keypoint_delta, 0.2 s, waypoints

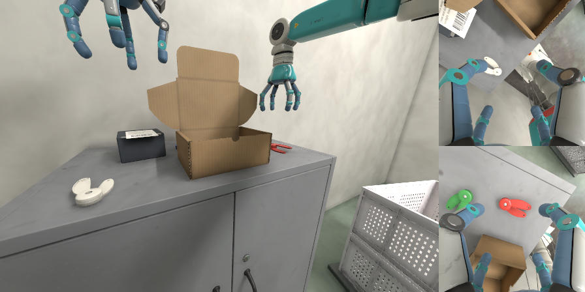R 203 5 514, 3 100 -1, 7 -1 -100, 97, tips 0 -56 123, 55 0 123, 0 55 123, -55 0 123. L -144 -80 258, 4 100 -2, 92 -3 38, 89, tips 0 51 123, 51 0 123, 0 -51 123, -51 0 123. Base. Head -17 15. Camera 1054, 0 27 96, 100 0 0

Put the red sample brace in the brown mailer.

R496541516490499485502499514t500506501i483500498m500483498r517500498 L500500500504499501496500498t500500500i500500500m500500500r500500500 B500500500
